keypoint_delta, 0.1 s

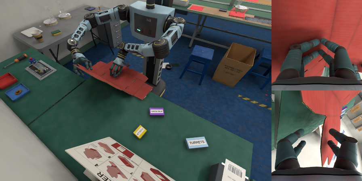R -352 583 640, 48 44 -76, 82 -53 21, 63, tips 19 -39 131, 19 39 131, -19 40 131, -19 -40 131. L -172 676 698, -40 70 -59, -38 -72 -58, 1, tips 18 16 132, 19 -1 126, -19 -2 125, -19 13 133. Base. Camera 1489, -1 78 63, 100 1 0

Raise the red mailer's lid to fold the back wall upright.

R495485543493505509471544501t500511499i500484498m500484498r500516498 L527479488482471472528545539t500521500i500464505m500464505r500525500 B500500500
